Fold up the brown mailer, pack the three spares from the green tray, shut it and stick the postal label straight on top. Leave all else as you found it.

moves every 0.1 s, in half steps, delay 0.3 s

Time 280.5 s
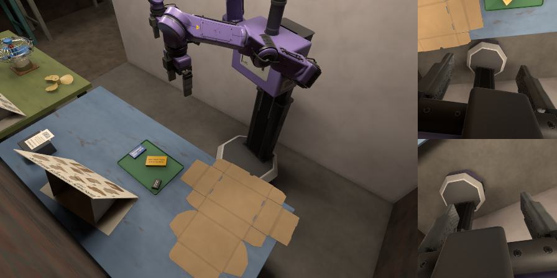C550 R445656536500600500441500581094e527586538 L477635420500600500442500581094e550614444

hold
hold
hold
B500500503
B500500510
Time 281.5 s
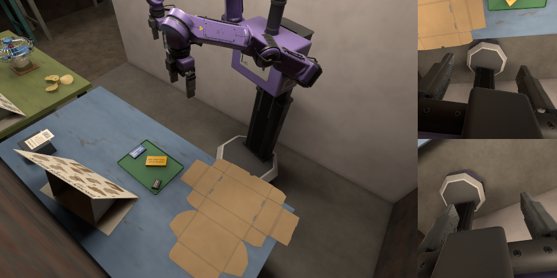C550 R444656530500600500438500578094e526584539 L481635415500600500438500578094e554613443

R501500498 L503498499 B500500554
B500500560
B500500565
L503500497 B500500570
R503498499 B500500575
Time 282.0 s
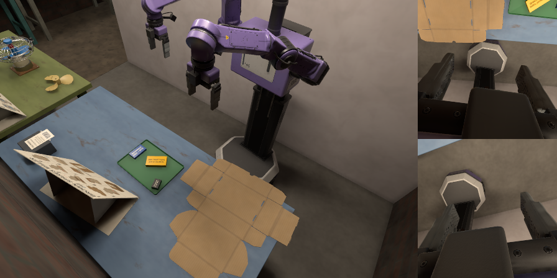C550 R446656505500600500425500566094e525584528 L503635398500600500425500566094e569613438

R503498499 B500500579
B500500582
B500500584
B500500586
B500500587
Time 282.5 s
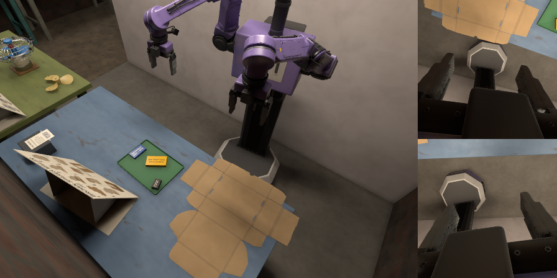C550 R457656467500600500410500543094e527584512 L541635380500600500410500543094e594612437

B500500588
B500500588
B500500587
B500500585
B500500582
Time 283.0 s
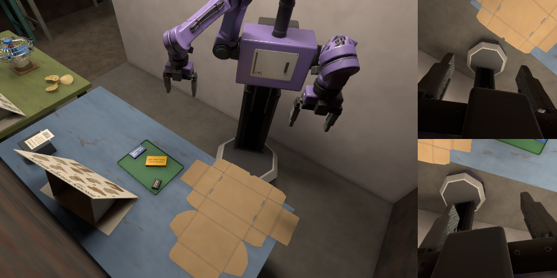C550 R482656430500600500401500513094e534584494 L589635374500600500401500513094e621612444

B500500579
B500500575
B500500570
B500500565
B500500560
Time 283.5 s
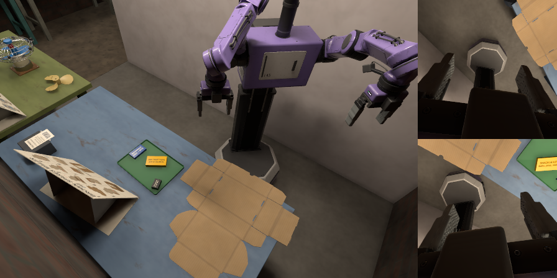C550 R514656404500600500401500484094e546584480 L633635381500600500401500484094e644612458

R497500501 B500500554
L497500501 B500500547
B500500540
L496498498 B500500533
R497500501 B500500526
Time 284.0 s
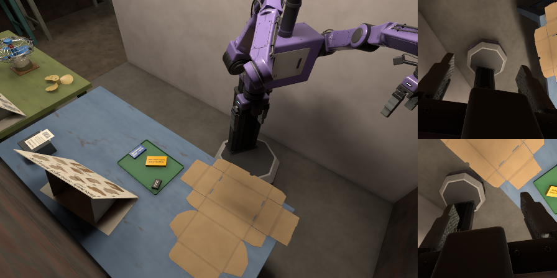C550 R541656392500600500407500464094e556584473 L662635394500600500407500464094e657612472

L496500498 B500500518
R496500500 B500500510
B502500503
B511500500
B524500499
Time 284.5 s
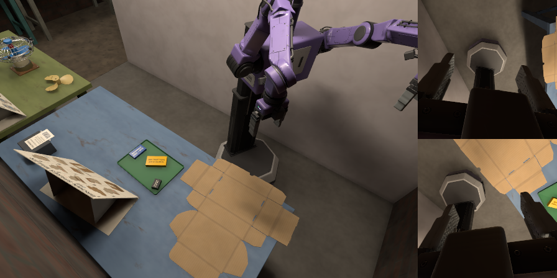C550 R553656389500600500410500456094e561584471 L673635401500600500410500456094e661613477

L503504493 B537500499
B548500499
B557500500
B563500500
B566500500
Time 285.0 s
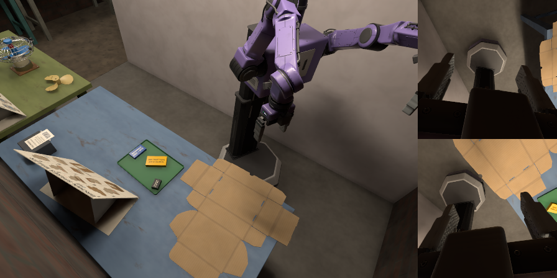C550 R558656377500600500410500456094e567584458 L678635389500600500410500456094e667613465

B566500500
B562500500
B555500500
B546500500
B535500500
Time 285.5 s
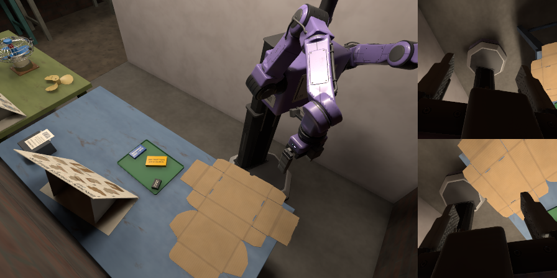C550 R573656346500600500410500456094e581584428 L694636358500600500410500456094e681613435

B523500499
hold
B501500495
B499500487
B500500477
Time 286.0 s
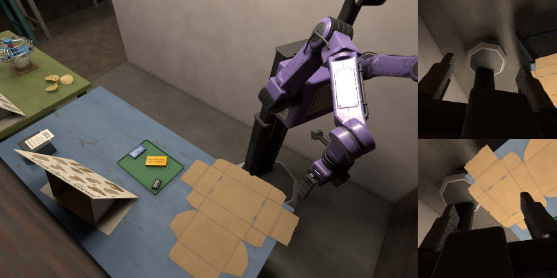C550 R580657331500600500410500456094e588584414 L701636343500600500410500456094e688613420

L497500497 B500500468
R498504495 L497504492 B500500459
B500500450
B500500443
L497496503 B500500437
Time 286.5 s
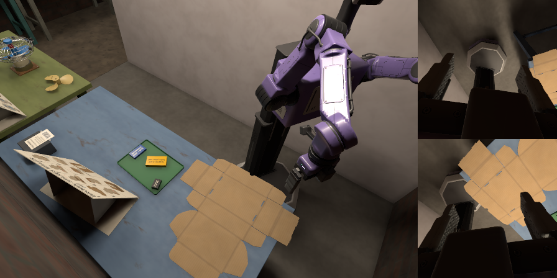C550 R568656336500600500407500464094e583584417 L689635337500600500407500464094e684613414

R497498503 B500500431
B500500426
L499502497 B500500421
B500500418
B500500416
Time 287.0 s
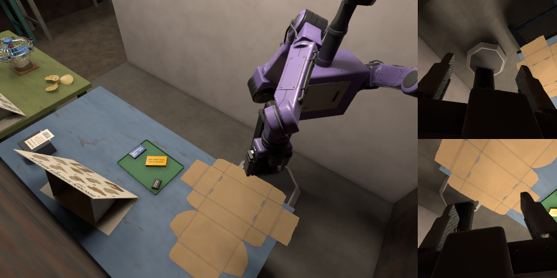C550 R538656350500600500401500487094e572584425 L656635323500600500401500487094e668615399

B500500415
L499498502 B500500414
B500500414
B500500416
B500500420
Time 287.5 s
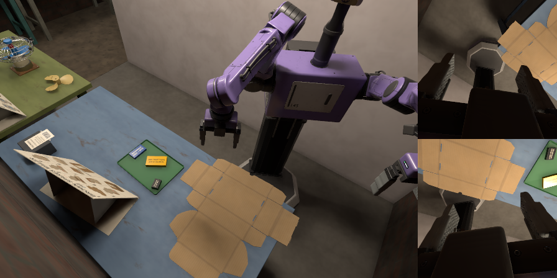C550 R505656379500600500401500517094e560584440 L609635317500600500401500517094e644615385

B500500424
B500500429
L504500500 B500500434
B500500441
B500500448
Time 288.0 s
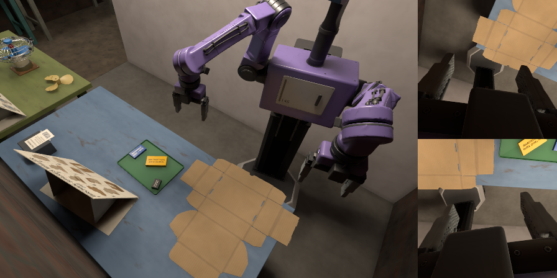C550 R484656413500600500410500544094e554584456 L566635325500600500410500544094e619616380

R503500499 L503498499 B500500456
B500500464
B500500473
R502498496 B500500483
L503500497 B500500492
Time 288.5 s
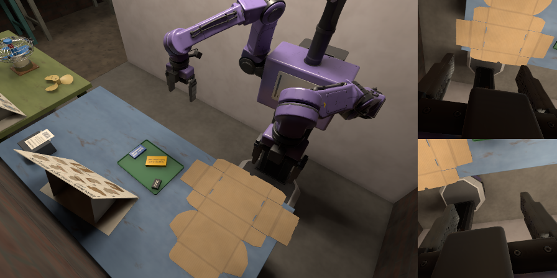C550 R476656437500600500420500560094e553584467 L541635336500600500420500560094e603614381

hold
hold
R501500498
hold
R500500500
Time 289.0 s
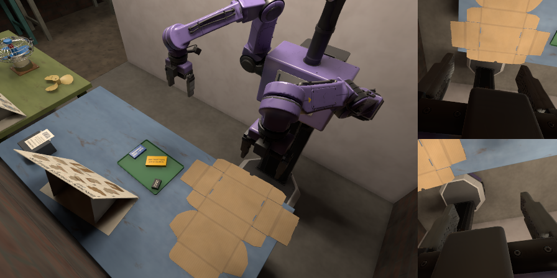C550 R475656441500600500422500562094e553584469 L537635338500600500422500562094e601614381

hold
hold
hold
L501504498
L498516495503496499500
L496538489506492501500
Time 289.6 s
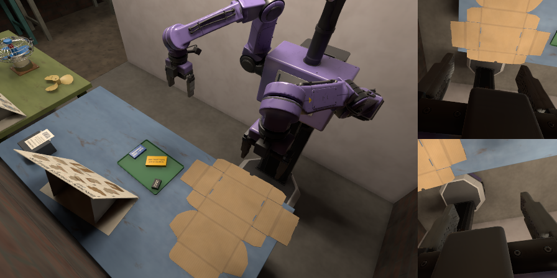C550 R475656441500600500422500562094e553584469 L537635338500600500422500562094e601614381

L494564484509488500500e509508480
L493588477509486500500e517506473
L491610476509486500500e520516461
L491630476509488500500e524520456
L500648476507488499500e530528448
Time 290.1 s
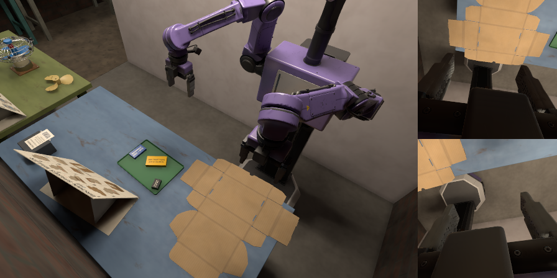C550 R475656441500600500422500562094e553584469 L537643336500600504418498558094e602615378

L517666473504490495500e541538439
L537682473501492494500e549546430
L553688476499498493500e560556426
L559682485497502497500e567562429
L557664495495506502500e572566434
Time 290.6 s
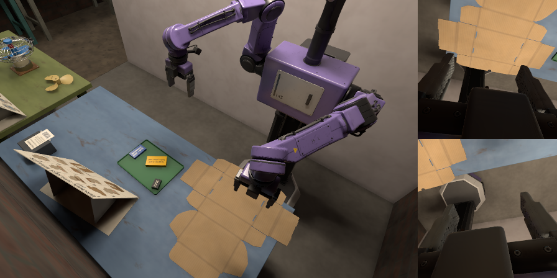C550 R475656441500600500422500562094e553584469 L537676330503599510413497550094e609623365

L550640505493506506500e573562445
L543616511491508509500e569558454
L535594514493508510500e566552466
L529572513493508510500e554546474
L522550510496506509500e543534482
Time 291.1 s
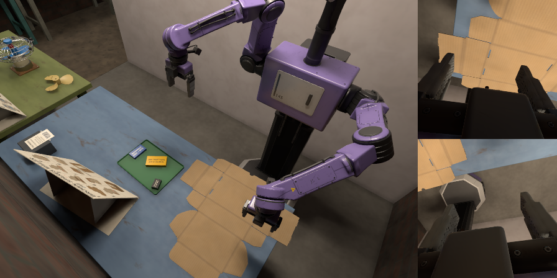C550 R475656441500600500422500562094e553584469 L549714328503600507414499552094e625637351

L515530507497504507500e529520489
L507514503e516512494
hold
hold
hold
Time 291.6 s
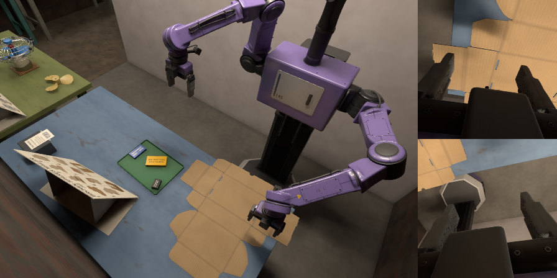C550 R475656441500600500422500562094e553584469 L555727330496600503417496556094e634644347

R501502498
R502512495505498498500
R505532485513494495500e479506488
R508554473523488493500e463512481
R513574462528484491500e450516475
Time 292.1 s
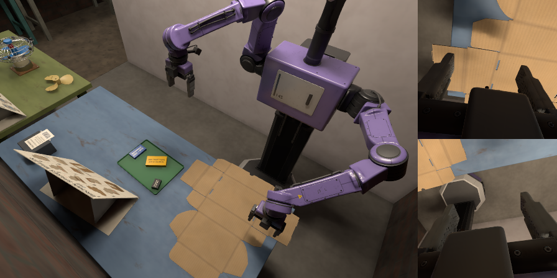C550 R475657441500600501421500562094e552584468 L555728330496600503417495556094e634644347

R520592452533480491500e439524466
R526606442535476492500e429532459
R533618432534470493500e419544456
R542626422529468494500e413554454
R550630413522468495500e408566456
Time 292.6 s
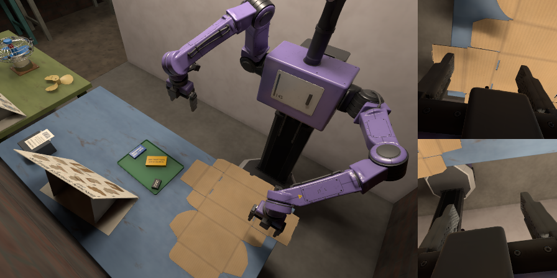C550 R479674432506597524414493550094e540589462 L555727330496600503417495556094e634644347

R559628404512468497500e409576459
R566622394501472498500e410586466
R567610387487480499500e413594474
R563596386478490499500e416598482
R553582388471500500500e423602491
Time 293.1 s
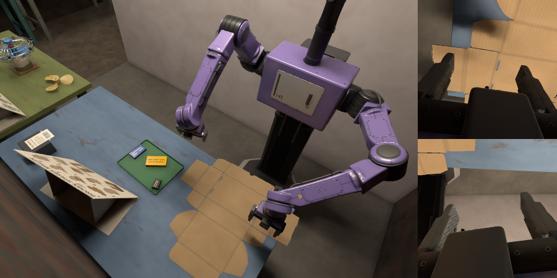C550 R490703412501591540404490526094e520604451 L555728330496600503417495556094e634644347

R538566392468510499500e430602499
R519552401463518499500e438598507
R500540412465526500500e445594515
R483532426467530500500e454584519
R471524443471534500500e462574520
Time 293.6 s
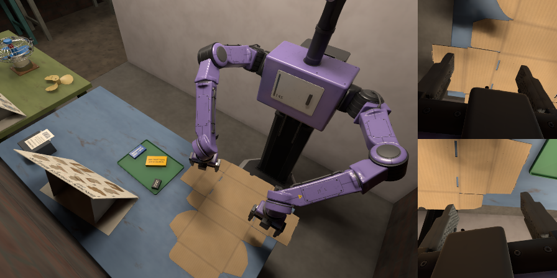C550 R500721387502598522404495528094e503628449 L555728330496600503417495556094e634644347

R463518457476532500500e470560524 L500500500
R463514470482528501500e477552516
R469512481487522501500e484534517
R478508490493514501500e491522509
hold
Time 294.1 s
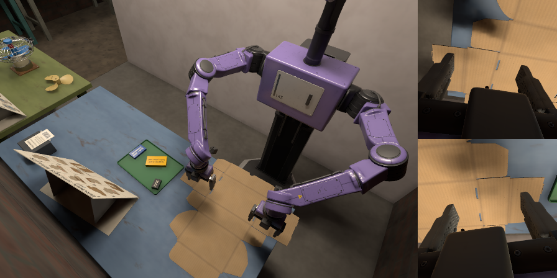C550 R494727374504600501414503551094e495644452 L555728330496600503417495556094e634645347

hold
hold
R497544497 L495544498
R493588490498500499500 L488588492
R492622488e523572469 L484622491
R491618485497502501500e525574474 L482620487
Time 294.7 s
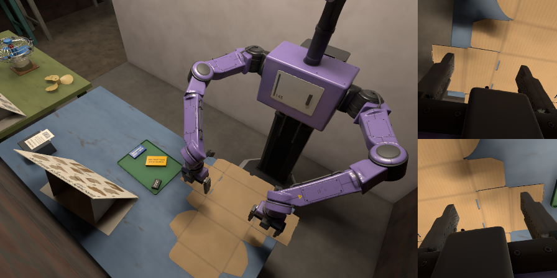C550 R491728373504600498417504556094e495648453 L555728330496600503417495556094e633645347

R496590489 L488590492
R500554496 L495556498
R503530499 L499530502497500501500
R502522501 L501524503
R500518500 L499516502
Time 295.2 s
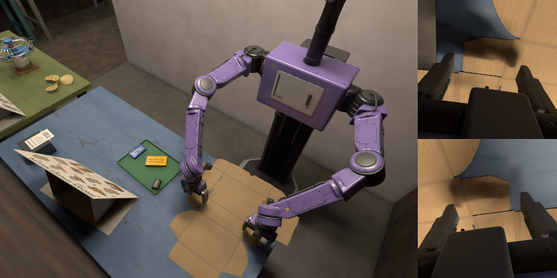C550 R490751370504600497418505557094e500662447 L552751328497600503417495556094e625658350

hold
hold
hold
R507506494 L491506505e497510501
R513504491 L485506509e492512503
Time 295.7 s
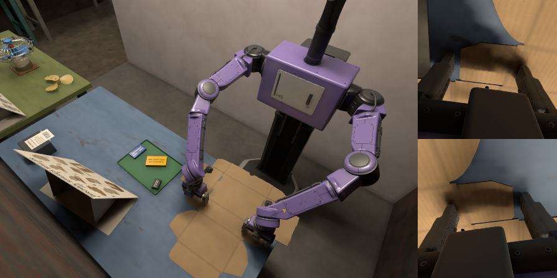C550 R490754370503600497418504557094e501663446 L552754328497600502417497556094e623659351

R517504488 L482504511e494510504
R517502488 L484504510
R510500492 L489500506
R505496494 L491496505
R504492495 L494494504
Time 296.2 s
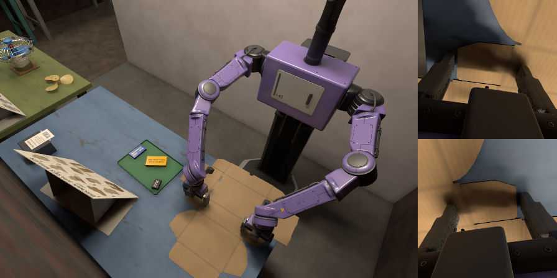C550 R492754369502600498418503557094e502663445 L550754329498600502417497556094e622661351

R506490496 L494490504501502503500
R510488507499506497500 L490488502501508503500
R515488516499512497500 L485488500501514503500
R516488514 L485488500
R511486505498506495500 L488486503503506503500
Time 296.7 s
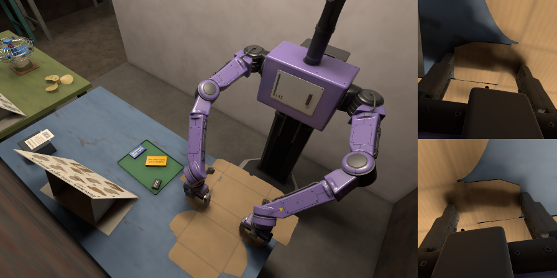C550 R492753369502600497418503557094e501662446 L550753329497600502418497556094e622660351

R512476497495502491500 L490474507506502507500
R515462491491500487500e480490524 L489462510509500513500
R518454489488500483500 L483454514512500517500
R522452486487500481500 L479452517515500520500
R525456483484500477500 L476456520517500521500
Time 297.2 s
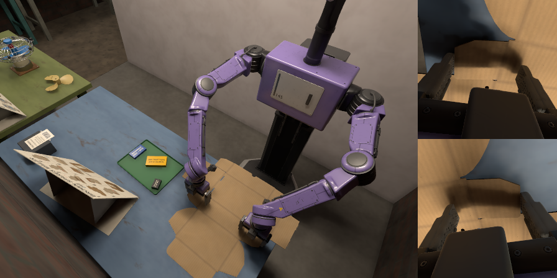C550 R493749371504600496421506561094e497658450 L548749329496600503421495561094e623658351

R525460483482500477500 L478460519518500523500
R509468495480500476500 L492470507520500524500
R489482510483500475500 L512482492520500524500
R470510524485500476500 L530512476519500522500e557532491
R463536529485500480500 L539536472515500520500e549546494
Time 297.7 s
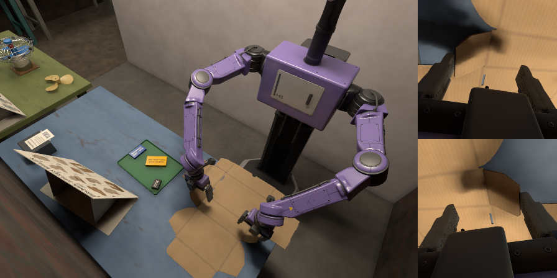C550 R497739369518597485423523559094e493656456 L545739331482597513423477560094e630656348

R470556522489500486500 L531556479511500514500e530550501
R483560512493500492500 L517558488507500510500
R501540498 L498538499
R514514489 L484514510
R526490481 L476490520
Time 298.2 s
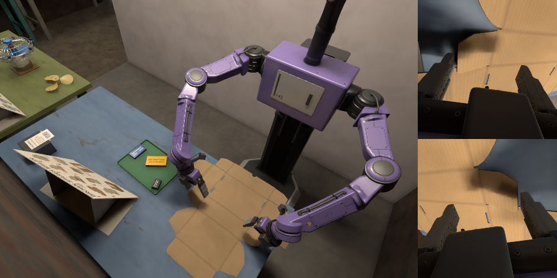C550 R491744373532591474428541556094e490664463 L551745327468591525428459556094e639664347

R535476476 L468478527498500499500
R541468473503500503500 L460468530495500496500
R544464467507500508486e515476472 L454464534493500490486
R550466461508500510500 L450466539492500488500e452474509
R557474456507500510470 L444476547495500491479e449486512
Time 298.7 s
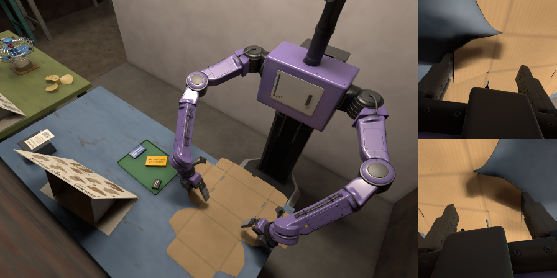C550 R495746370533591474428542555094e491663460 L546746330467591525428458556094e635663347

R551502460 L449502540498500495500
R542520466502500501485 L455520530498500499485
R530534478 L470536522
R522542486500500500495 L481544518500500500495
R512548492 L489548510
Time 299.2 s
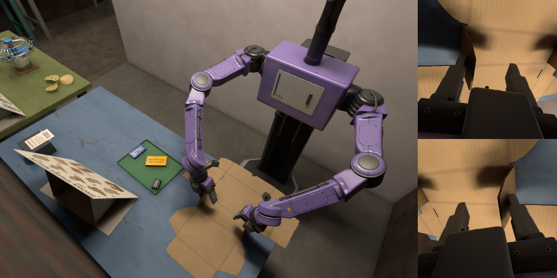C550 R506741361527594479426534557046e496660451 L535741339474594521425466557047e625660350

R507544494 L494544504
R502532496 L497532501
R501508498 L500508500
R497468503501500503500 L503468497498500499500
R494428508503500503504e474454519 L510430498497500497503e521456483
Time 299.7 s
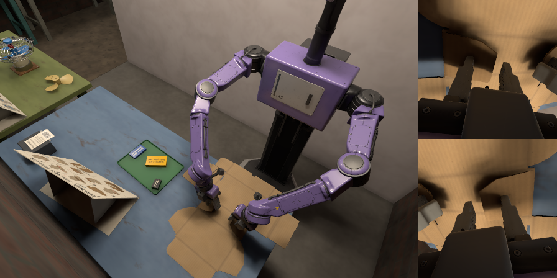C550 R510750359527594479426534558040e501665447 L532750342474594521425466557040e620665353

R497406531506500507500 L530406507494500493500e545436474
R505412562507500510506 L555412523492500490506
R516438591509500513500 L581438539491500487500
R522466607511500514510 L597464548491500485510
R528494614512500512500e467452564 L602494555491500485500e572454487
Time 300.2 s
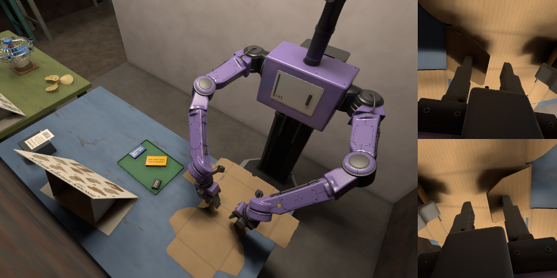C550 R509739361524595481425531558050e495655453 L535739342476595518425470558049e626655349

R529512614512500512511e473468560 L603512558491500485512e564472490
R532526613510500511500 L602526562492502488500
R533534612510500511512 L599532563492502488511
R533538612511500509500e486486540 L596538564492500488500
R534538610511500509511e488492536 L596538564492500488512e536494499
